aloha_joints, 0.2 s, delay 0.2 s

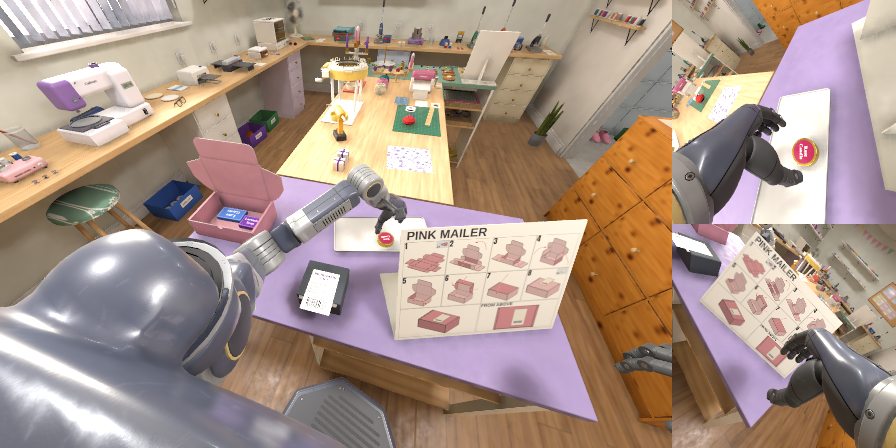R joints 102 74 -76 107 111 -74 -47, 378 -342 1011, 12 13 -98, 65 73 18, 60, tips 15 9 125, 21 84 126, 4 84 125, -13 85 121, -28 87 109. L joints 35 50 -57 82 41 -72 3, 596 152 892, -1 0 -100, -91 40 1, 77, tips 15 -1 124, 21 -93 125, 4 -93 125, -13 -93 122, -27 -92 108. Torso joints 571. Base. Head 32 48. Camera 100 40 1430, 56 36 -74, 53 -85 0
[0.604, 0.873, -0.997, 1.434, 0.713, -1.262, 0.055, 0.80, 0.015, -0.001, 0.124, 0.021, -0.093, 0.125, 0.004, -0.093, 0.125, -0.013, -0.093, 0.122, -0.027, -0.092, 0.108, 1.777, 1.284, -1.330, 1.870, 1.942, -1.289, -0.813, 0.63, 0.015, 0.009, 0.125, 0.021, 0.084, 0.126, 0.004, 0.084, 0.125, -0.013, 0.085, 0.121, -0.028, 0.087, 0.109, 0.571, 0.000, 0.000, 0.000, 0.561, 0.839]

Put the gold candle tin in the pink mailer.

[0.607, 0.844, -1.007, 1.422, 0.694, -1.228, 0.045, 0.80, 0.015, -0.001, 0.124, 0.021, -0.092, 0.125, 0.004, -0.093, 0.125, -0.013, -0.093, 0.122, -0.028, -0.095, 0.107, 1.777, 1.283, -1.331, 1.869, 1.942, -1.289, -0.814, 0.63, 0.015, 0.009, 0.125, 0.021, 0.084, 0.126, 0.004, 0.084, 0.125, -0.013, 0.085, 0.121, -0.028, 0.086, 0.109, 0.571, 0.000, 0.000, 0.000, 0.559, 0.839]
